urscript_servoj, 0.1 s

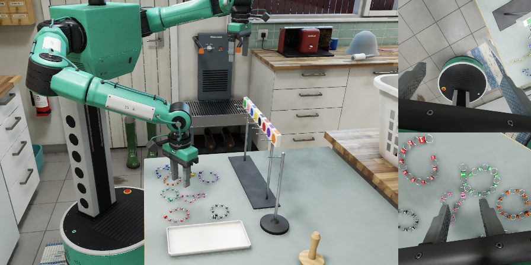R joints 85 45 -105 76 92 -72 -43, 676 -346 64, 0 1 -100, -96 28 1, 43. L joints 105 23 -91 78 -78 98 -124, 653 99 359, 0 0 -100, 0 -100 0, 110. Torso joints 714. Camera 1166 -1087 640, -45 78 -42, 87 50 1
servoj([1.4854, 0.7800, -1.8240, 1.3204, 1.6034, -1.2485, -0.7485]) # right
rq_move(156) # right
servoj([1.8311, 0.4011, -1.5848, 1.3678, -1.3540, 1.7048, -2.1613]) # left
rq_move(0) # left
set_torso([0.714])

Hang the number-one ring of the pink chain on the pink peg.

servoj([1.4675, 0.7568, -1.8492, 1.2971, 1.5990, -1.2032, -0.7446]) # right
rq_move(218) # right
servoj([1.8308, 0.4023, -1.5848, 1.3715, -1.3542, 1.7038, -2.1590]) # left
set_torso([0.715])
